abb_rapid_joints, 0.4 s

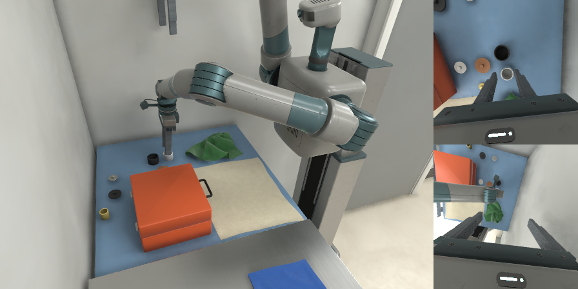R joints 166 -17 146 82 22 95 146, 503 -280 513, 0 0 -100, 9 -100 0, 128. L joints 111 -13 -117 80 -68 63 -96, 560 -189 60, 9 0 -100, 0 -100 0, 49. Torso joints 655. Base. Camera 673 789 749, -26 -78 -57, -95 31 2
T_ROB_R: MoveAbsJ [165.6,-17.3,146.4,81.7,22.4,94.7,146.3], vmax, fine, tool0;
T_ROB_R: g_MoveTo 128.0;
T_ROB_L: MoveAbsJ [110.7,-13.0,-117.4,80.2,-67.5,63.5,-95.8], vmax, fine, tool0;
T_ROB_L: g_MoveTo 49.2;
Set_torso [655.5];
Set_base [0.0,0.0,0.0];

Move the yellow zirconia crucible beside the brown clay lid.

T_ROB_L: MoveAbsJ [113.4,-5.9,-115.1,77.7,-64.8,69.1,-105.1], vmax, fine, tool0;
Set_base [0.1,0.0,0.0];
